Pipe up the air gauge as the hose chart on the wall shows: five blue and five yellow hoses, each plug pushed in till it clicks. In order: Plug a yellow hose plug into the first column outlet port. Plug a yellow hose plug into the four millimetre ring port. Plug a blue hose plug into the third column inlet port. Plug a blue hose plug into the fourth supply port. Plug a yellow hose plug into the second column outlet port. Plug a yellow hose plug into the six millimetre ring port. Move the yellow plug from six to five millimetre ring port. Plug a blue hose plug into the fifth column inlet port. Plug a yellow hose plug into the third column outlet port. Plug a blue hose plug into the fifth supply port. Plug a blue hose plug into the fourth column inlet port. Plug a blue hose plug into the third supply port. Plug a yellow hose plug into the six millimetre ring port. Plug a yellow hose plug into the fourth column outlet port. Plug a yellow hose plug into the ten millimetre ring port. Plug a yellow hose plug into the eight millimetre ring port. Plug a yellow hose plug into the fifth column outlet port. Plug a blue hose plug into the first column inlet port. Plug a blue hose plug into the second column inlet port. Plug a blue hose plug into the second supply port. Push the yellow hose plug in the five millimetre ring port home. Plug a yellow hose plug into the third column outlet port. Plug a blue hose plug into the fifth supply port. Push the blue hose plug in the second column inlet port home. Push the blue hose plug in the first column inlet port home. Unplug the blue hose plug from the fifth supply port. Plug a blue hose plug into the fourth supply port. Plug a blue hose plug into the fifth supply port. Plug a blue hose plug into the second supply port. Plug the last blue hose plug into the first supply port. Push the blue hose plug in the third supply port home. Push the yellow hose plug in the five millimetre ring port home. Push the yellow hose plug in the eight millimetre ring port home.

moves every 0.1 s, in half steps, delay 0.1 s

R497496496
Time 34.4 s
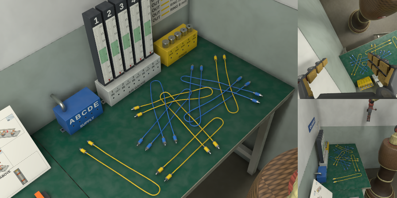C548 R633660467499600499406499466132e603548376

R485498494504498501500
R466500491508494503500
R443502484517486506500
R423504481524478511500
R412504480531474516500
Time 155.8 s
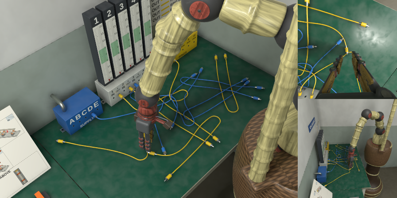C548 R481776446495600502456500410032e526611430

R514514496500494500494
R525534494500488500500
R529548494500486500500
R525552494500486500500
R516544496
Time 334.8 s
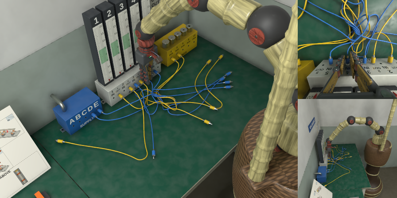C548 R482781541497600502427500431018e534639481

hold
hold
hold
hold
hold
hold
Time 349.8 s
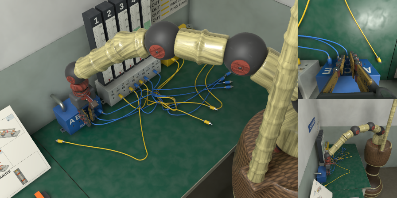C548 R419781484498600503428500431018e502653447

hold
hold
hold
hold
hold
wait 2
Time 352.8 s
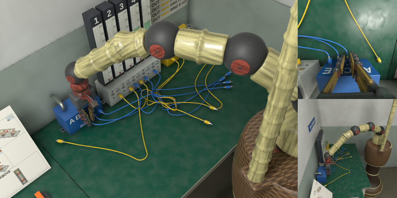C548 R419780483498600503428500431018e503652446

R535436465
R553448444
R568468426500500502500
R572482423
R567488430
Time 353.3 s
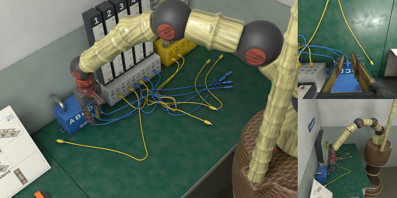C548 R430766472496600503428500431031e510630440

R551492446500500498500
R535496463
R520496483
hold
R502494500
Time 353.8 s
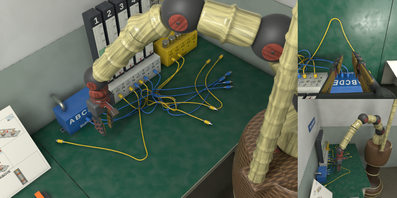C548 R441765459496600504428500431032e515621433

hold
hold
B498505500
B494514500
B491523500
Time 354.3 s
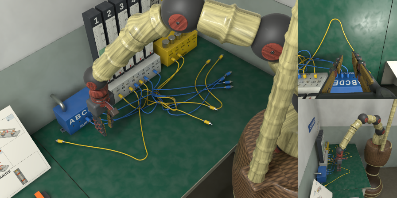C548 R441765459497600503428500431032e514621433

B489529500
B487532500
B487531500
B489527500
B492520500
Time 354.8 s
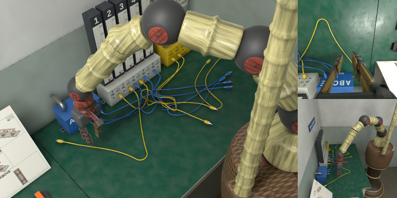C548 R428765448497600504428500431032e502621422

B496510500
hold
hold
hold
R499498494
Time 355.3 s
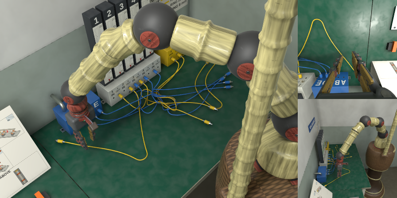C548 R425764445497600503428500431032e498620418

hold
hold
hold
hold
R481496511
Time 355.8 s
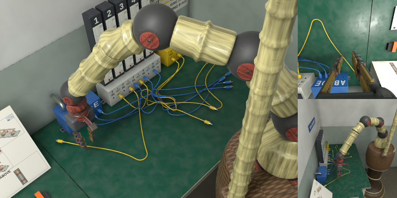C548 R425765444497600503428500431032e498621418

R454498521500498500500
R437500529500492500500
R432500534500484500500
R427498539500468502500
R425498539502456502500
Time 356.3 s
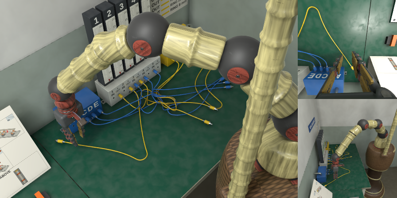C548 R412765450497600503432500427032e492630421

R425498539502450502500
R422500537500452502500
R428504534501460504500
R440508531501472504500
R459516522502486502500
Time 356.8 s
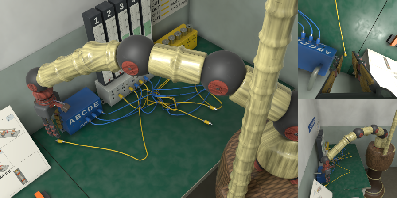C548 R391766461496600501468500405032e483651427

R475522512502496502500
R490516503
R500500500501500504500
hold
hold
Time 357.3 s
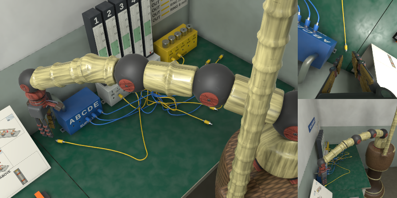C548 R383771465495600501474500403032e480666429

R514514496500500500494
R522532495
R529546494
R527548494500498502500
R525552494
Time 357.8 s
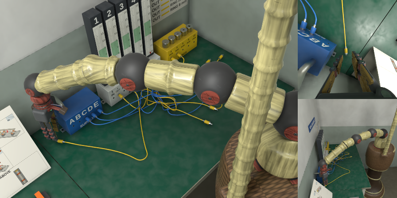C548 R386777464495600501474500403032e481666429

R522552497
R514540498
R508528499
R504510501
R507500505
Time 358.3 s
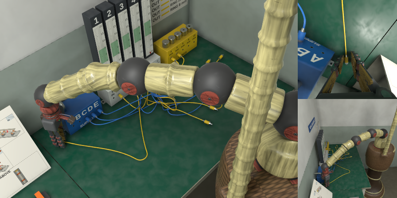C548 R390790464495600501475500403026e481671429

R507498505
hold
hold
R504498499502500500473
hold
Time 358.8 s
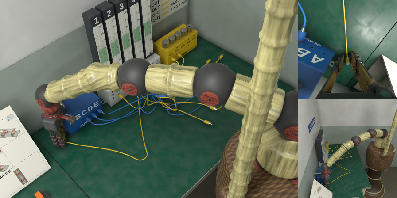C548 R390791465495600501475499403026e481672430

hold
hold
hold
hold
hold
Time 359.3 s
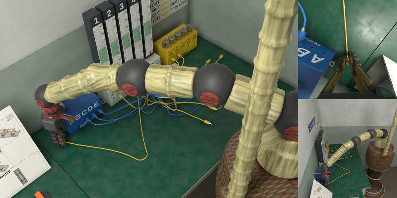C548 R390791465495600501475500403013e481672430

hold
hold
hold
R509470495
R517444494
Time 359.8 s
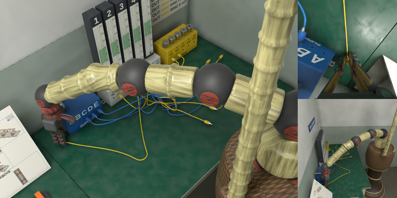C548 R390791465495600501475500403012e481672430

R531416490
R551408487
R573414504498504498500
R591434528498508498500
R598462551498508498500
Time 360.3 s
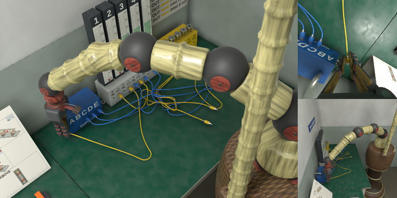C548 R401772464494600502474500403012e488645429

R598482567500508498500
R597494575500510498500
R595496575500510498500
R597496573500510498500
R597496573502512498500
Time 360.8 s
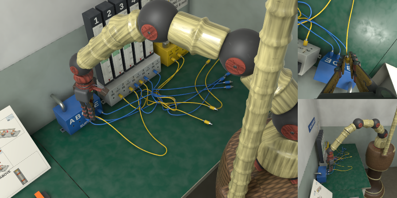C548 R427768481494600501466499406012e501630439

R597496573502512498500
R595494575502512498500
R595496575500512498500
R595496573500512500500
R595496573502512500500
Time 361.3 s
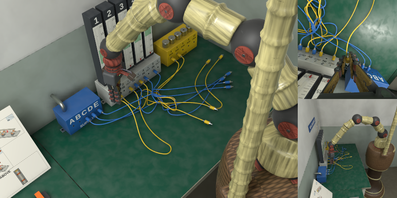C548 R452768501495600502456499410012e514625450

R597496573502512500500
R597496573502512498500
R595496573502512498500
R593496574500512498500
R595496573500512500500
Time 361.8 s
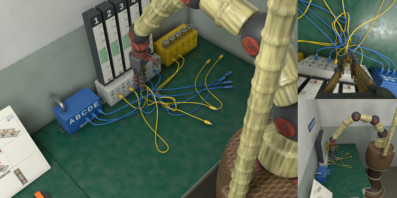C548 R478767521495600503446500416012e527623461

R595496575502512500500
R597496573502512500500
R595496573502512498500
R595496573502510498500
R595496573502510498500
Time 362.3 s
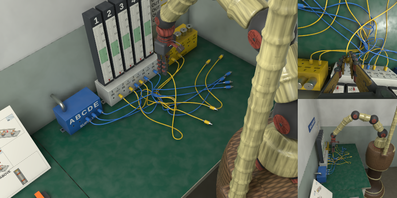C548 R504767542495600503437499422012e542624472

R595496575502510500500
R597496573500510500500
R595498573500510500500
R586508579502508500500
R570522583502506498500
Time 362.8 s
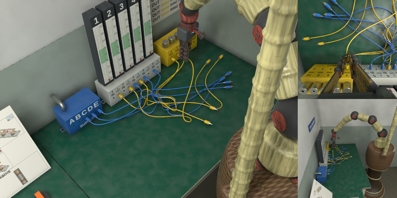C548 R529768562495600503430499429012e556630483

R537542576502506498500
R503554562
R485546538
R483528521
R487512508
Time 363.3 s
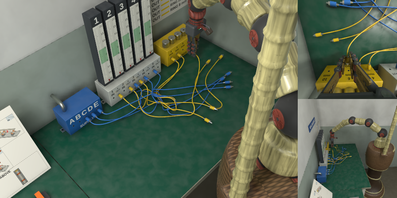C548 R538779580497600502427499431012e560650493

R494504501
hold
hold
hold
hold
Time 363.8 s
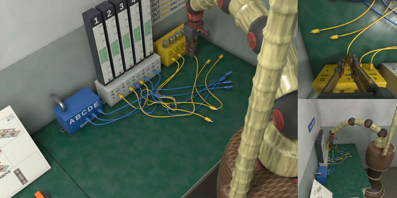C548 R536781582496600504427500431012e559653493

R499496496
R497496496
hold
hold
hold
R492496503
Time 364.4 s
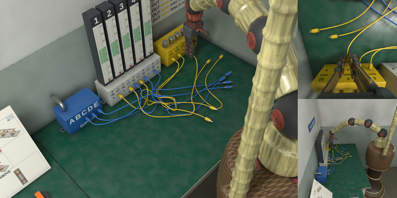C548 R535781582496600504427500431012e559653493

R485496510500498500500
R485496510
R489498508
R491496509
R491496507
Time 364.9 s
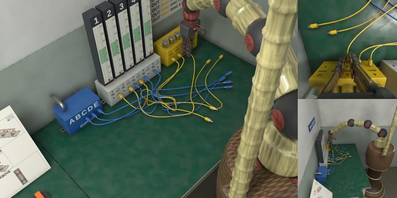C548 R532781585497600503428500431012e557656494

R489494508
R486492512
R484490514
R482490517
R482490517
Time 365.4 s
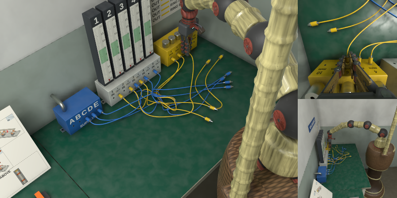C548 R531781586498600502428499431012e556661495

R489490510
R496492503
R501496496
R503496494
hold
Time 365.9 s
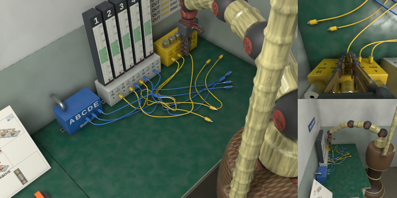C548 R530781587497600503428500431012e556661495

hold
hold
hold
hold
hold
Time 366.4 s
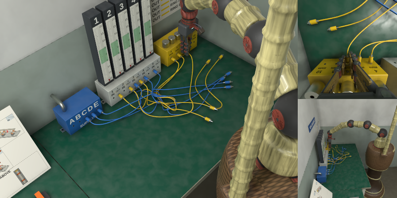C548 R530781587497600504428500431012e556659495

R501494494500500500510
R501494494500500500506
hold
hold
hold
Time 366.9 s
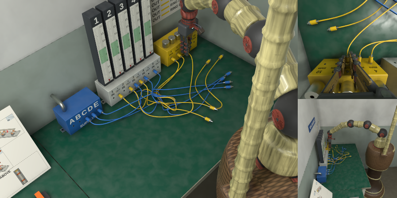C548 R530781587497600504428500431015e556659495

hold
hold
hold
hold
hold
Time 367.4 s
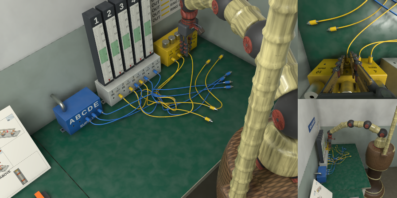C548 R530781586497600504428500431018e556659495

R504494497
hold
hold
hold
hold
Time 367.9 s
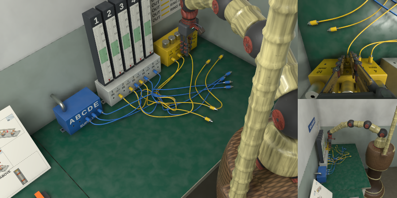C548 R531781587497600504428500431018e556659495

hold
hold
hold
hold
hold
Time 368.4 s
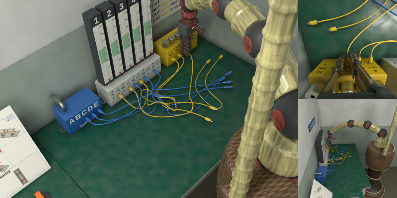C548 R531781587497600504428500431018e556659495

hold
hold
hold
hold
hold
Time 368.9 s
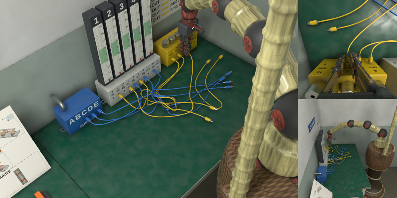C548 R531781587497600504428500431018e556659495

hold
hold
hold
hold
hold
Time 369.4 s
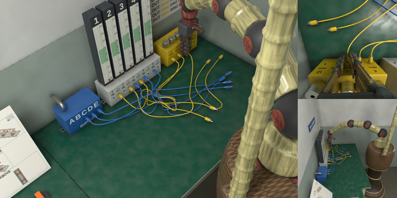C548 R531781587497600504428500431018e556659495

R501492496
R505472495
R507450495500500500514
R514442496500506502500
R519448491500516500500
R527460490500536500500
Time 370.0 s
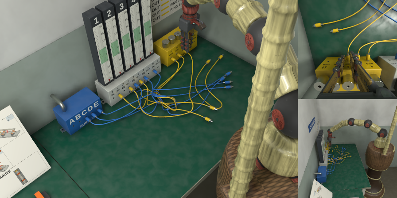C548 R532773586496600504427500432018e558652494

R533470487498554500500
R540482486498564500500
R542486486500570500500
R542490486500572500500
R540492484500572502500
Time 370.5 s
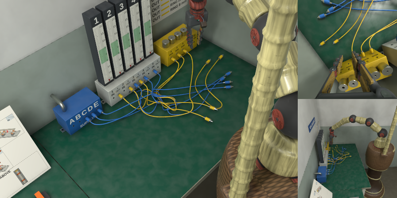C548 R541767583499600505403500475032e562642491

R540496484500574500500
R542498486500572500500
R542504486500568500500
R540510484500562500500
R533516487500546500500
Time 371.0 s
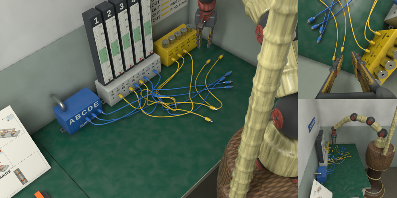C548 R552767580502600505409500542032e566638490

R525522490500532500500
R515532492500516500500
R507536495
R501522496
R500504498
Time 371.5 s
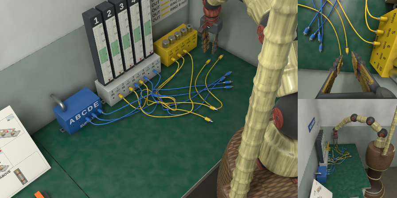C548 R558775578503600504423500564032e568642491

hold
hold
hold
hold
Re494512513
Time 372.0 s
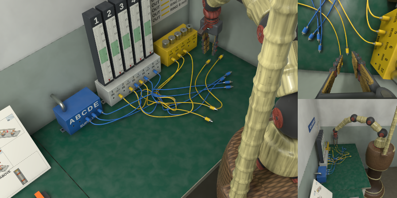C548 R558776578503600504423500563032e568642491

R498498498
hold
hold
hold
R494512489500500500494
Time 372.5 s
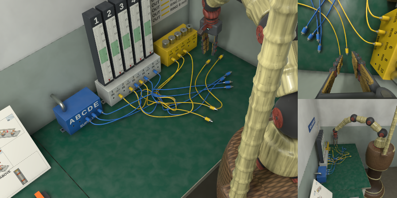C548 R558776578503600504423500563032e568642492

R489532481
R487550480
R488552484
R494546489
R499530494
